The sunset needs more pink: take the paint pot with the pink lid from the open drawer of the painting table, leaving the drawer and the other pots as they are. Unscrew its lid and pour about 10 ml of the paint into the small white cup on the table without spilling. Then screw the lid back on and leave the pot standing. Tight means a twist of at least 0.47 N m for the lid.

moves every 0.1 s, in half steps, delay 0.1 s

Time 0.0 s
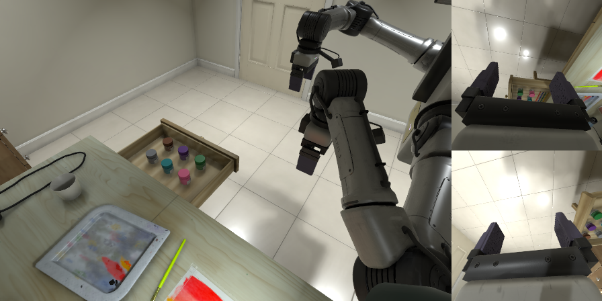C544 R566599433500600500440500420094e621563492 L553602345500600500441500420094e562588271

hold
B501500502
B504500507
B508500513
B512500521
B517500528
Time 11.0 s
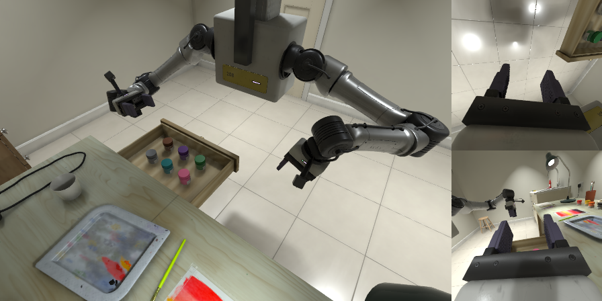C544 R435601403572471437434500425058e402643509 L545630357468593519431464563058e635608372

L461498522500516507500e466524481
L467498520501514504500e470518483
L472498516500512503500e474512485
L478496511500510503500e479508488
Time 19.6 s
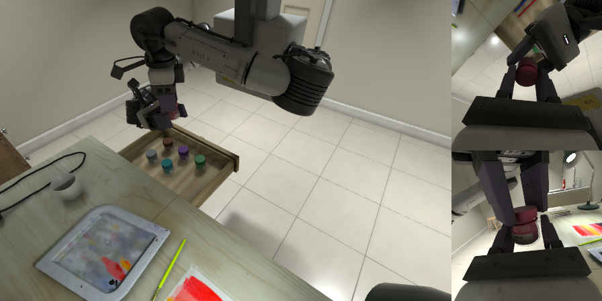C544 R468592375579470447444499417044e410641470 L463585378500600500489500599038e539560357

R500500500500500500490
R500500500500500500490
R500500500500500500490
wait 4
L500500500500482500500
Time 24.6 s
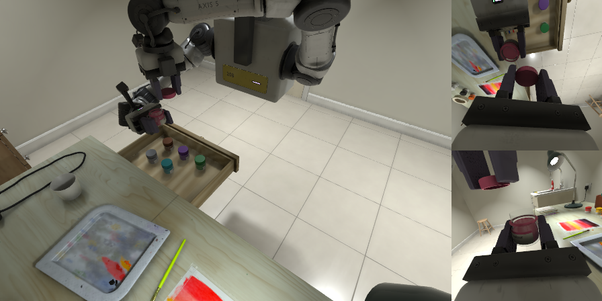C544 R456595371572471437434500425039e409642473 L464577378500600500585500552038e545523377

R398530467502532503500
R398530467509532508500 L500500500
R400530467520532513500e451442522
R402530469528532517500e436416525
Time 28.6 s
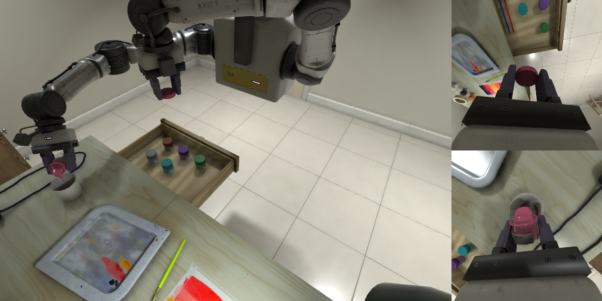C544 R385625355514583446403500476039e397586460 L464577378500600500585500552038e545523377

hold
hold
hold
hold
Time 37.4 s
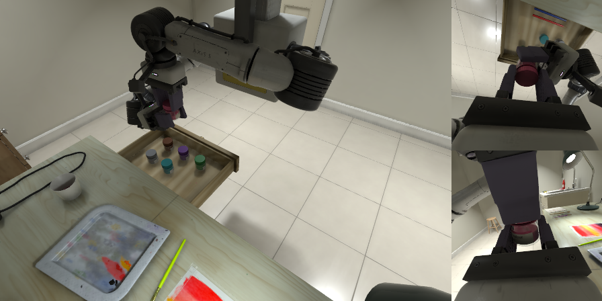C544 R468592375579470447444499417039e410641470 L464585378500600500419500559038e541557357

L498502501500568500500e502488503
L501500502500554500500
L501502502502542499500
L501502502502534499500
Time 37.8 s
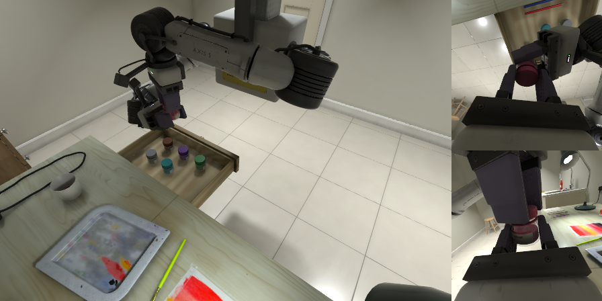C544 R468592375578470445442499419039e410641471 L464585378500600500451500587038e541556357

L500500500500522500500
hold
L501502502
hold
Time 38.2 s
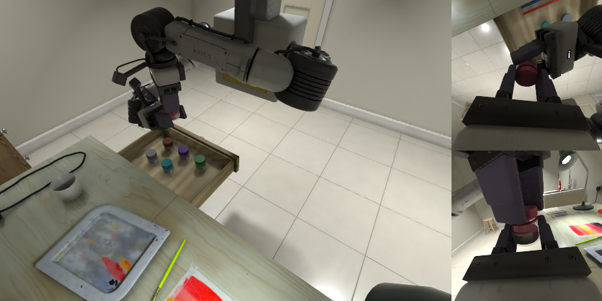C544 R468592375577470444441499420039e409640471 L464585378500600500458500591038e541557357

R501500502500490500519
hold
hold
R501498502
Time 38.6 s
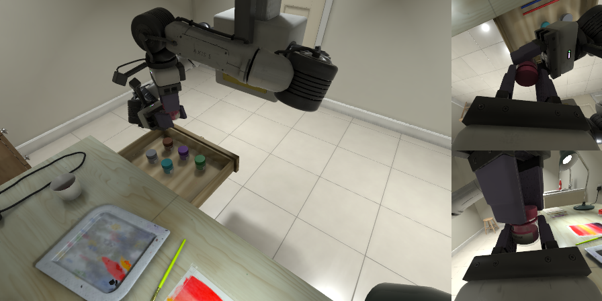C544 R468592375577470444441499419042e410641471 L464585378500600500458500591038e541558357

hold
hold
R497500502
R480498513
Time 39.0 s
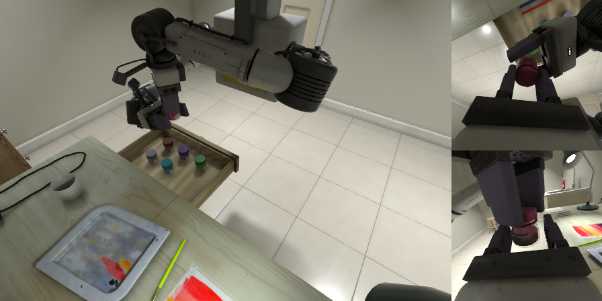C544 R468591375579470447444499417058e410641470 L464585378500600500462500592038e541558357

R458498527
R437496540
R426494548 L496500498
R420492550 L486508488500498500500e491498504
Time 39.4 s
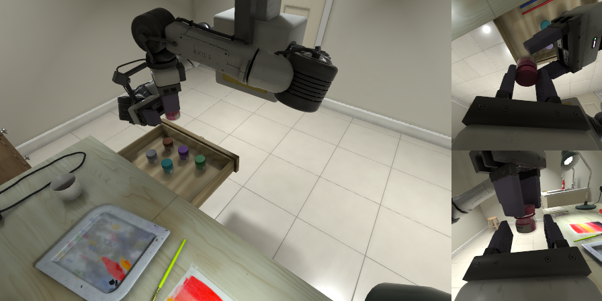C544 R459591381579470447444499417058e407641476 L464585378500600500462500592038e541558357

R420492550 L474520472500494500500e484506505
R420490550 L455532454500488500500e470516507
R422490549e486498551 L443544440500486500500e458526511
R423492548500500500500e494504542 L438554437500484500500e452530513
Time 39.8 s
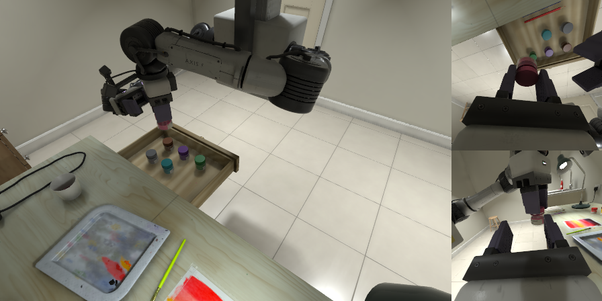C544 R442589391579470447444499417058e402640487 L457590371500600500456500590038e537559358

R429494546e496506538 L439564436500484500500e449536516
R443494538e499506526 L443572440498484501500
R459496526e506512511 L448580444498484501500
R480498513e507510502 L454586452498482501500
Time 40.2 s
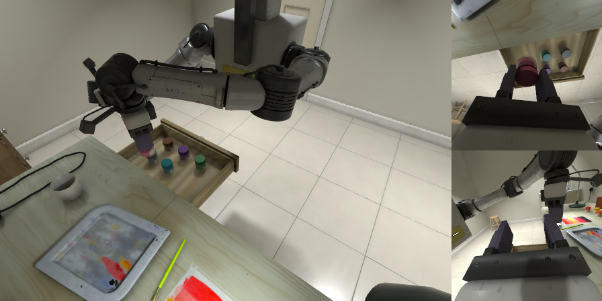C544 R428588400579470447444499417058e401640495 L445604358500600501447500585038e527567361

L462594459498484501500
L470598470498490501500
L478594477500494500500
L486576485
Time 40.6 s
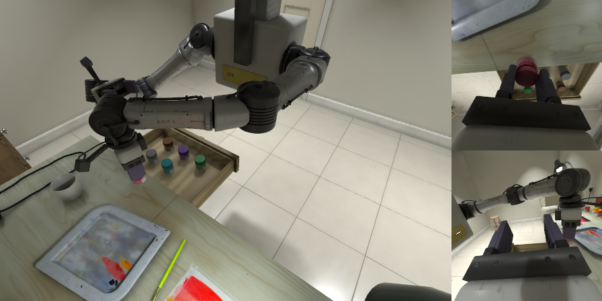C544 R427588401579470447444499417058e402642495 L438623350500600500439500579038e519577364

L491552492
L496526495
hold
hold
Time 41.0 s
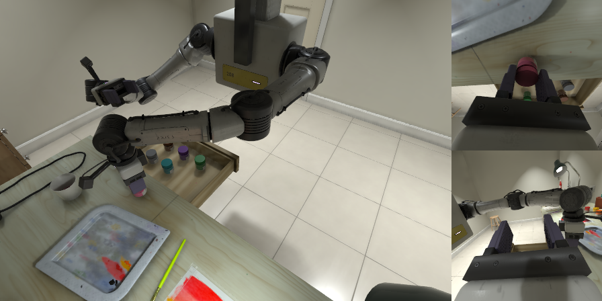C544 R427588401579470447444499417058e402642495 L436632349500600501438500579038e516584365

L500500500
hold
L500504500
L500508500
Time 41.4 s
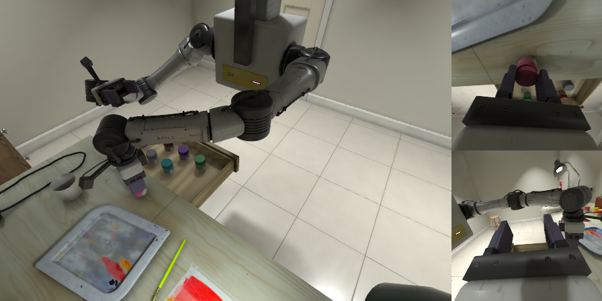C544 R427588401579470447444499417058e402642495 L436632349500600500438500579038e516585365

L500510500
L500500500
hold
hold
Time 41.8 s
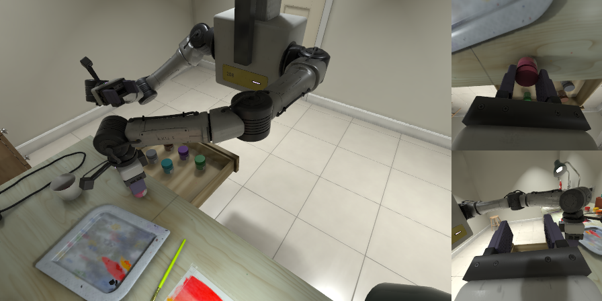C544 R427588401579470447444499417058e402642495 L436633349500600501438500579038e516585365

hold
hold
hold
L500500500500500500520
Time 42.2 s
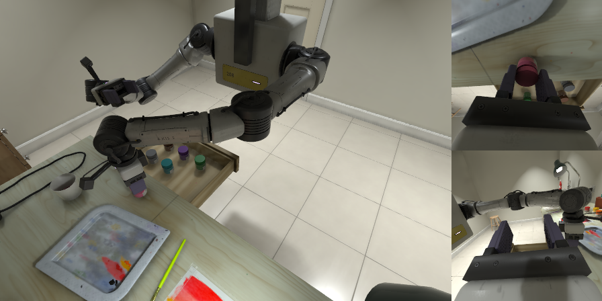C544 R427588401579470447444499417058e402642495 L436633349500600501438500579038e516585365

hold
hold
hold
hold
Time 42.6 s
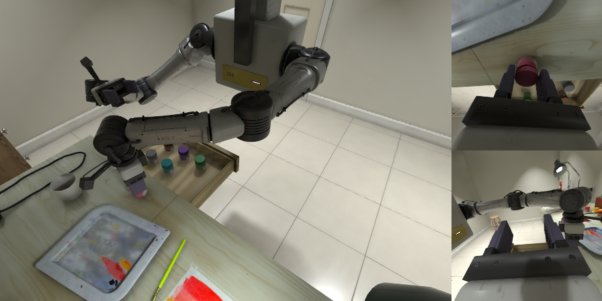C544 R427588401579470447444499417058e402642495 L436633349500600501438500579045e516585365

hold
hold
L500488500
L500470500
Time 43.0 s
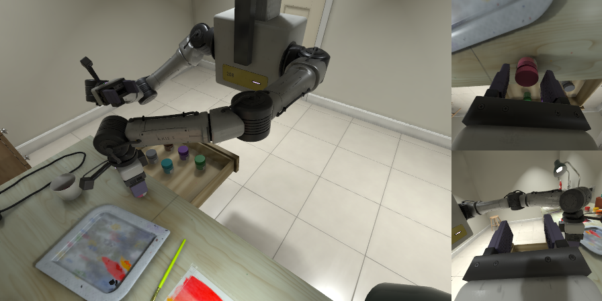C544 R427588401579470447444499417058e402642495 L436633349500600501438500579058e516585365

L502444503
L506424508
L514410519
L524410532e528448487
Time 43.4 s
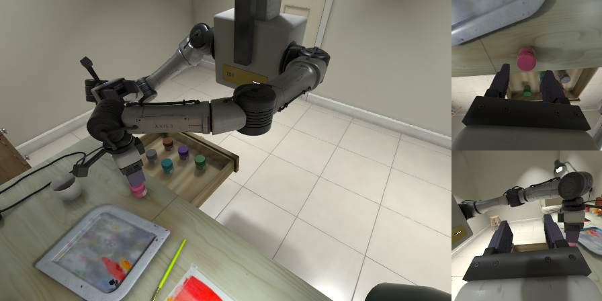C544 R427588401579470447444499417058e402642495 L437620350500600500438500579058e517580365

L534418545e537448482
L540430553e541456482
L536448548
L526462535
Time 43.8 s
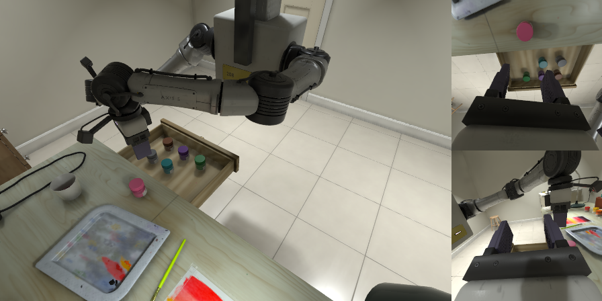C544 R427588401579470447444499417058e402642495 L444604359500600500438500579058e524570362

L516480521
L504492509
L501498502
hold
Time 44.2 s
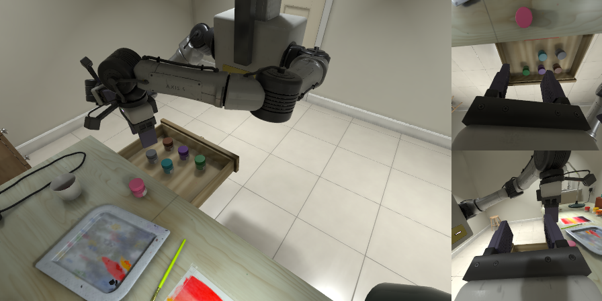C544 R427588401579470447444499417058e402642495 L447600363500600500438500579058e527567360

L500500500
hold
hold
hold
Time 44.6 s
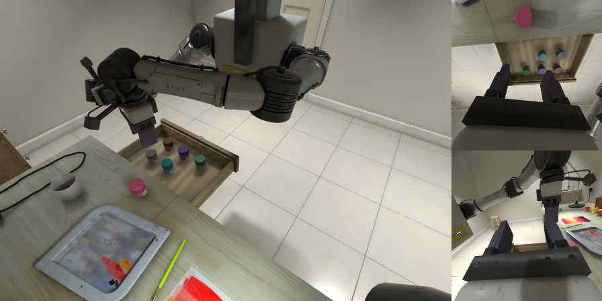C544 R427588401579470447444499417058e402642495 L447600363500600500438500579058e527567361

hold
hold
hold
hold
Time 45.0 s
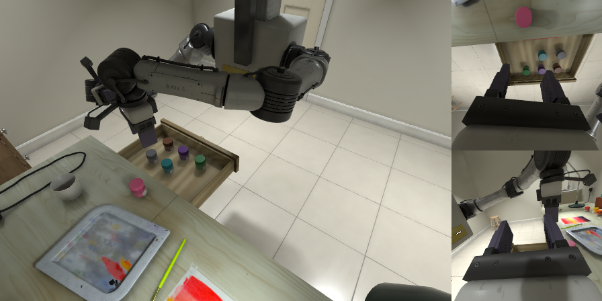C544 R427588401579470447444499417058e402642495 L447600363500600501438500579058e527567361

hold
hold
hold
hold
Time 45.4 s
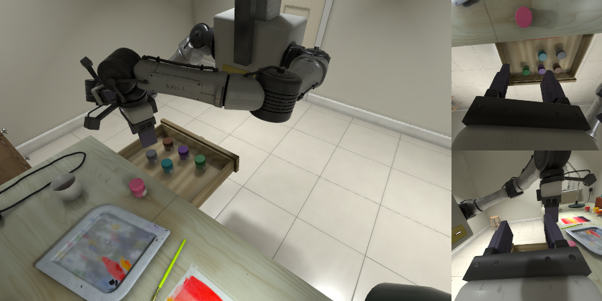C544 R427588401579470447444499417058e402642495 L447600363500600501438500579058e527567361

hold
hold
hold
hold
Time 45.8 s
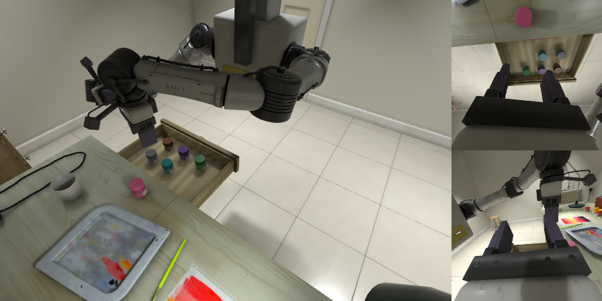C544 R427588401579470447444499417058e402642495 L447600363500600501438500579058e527567361

done
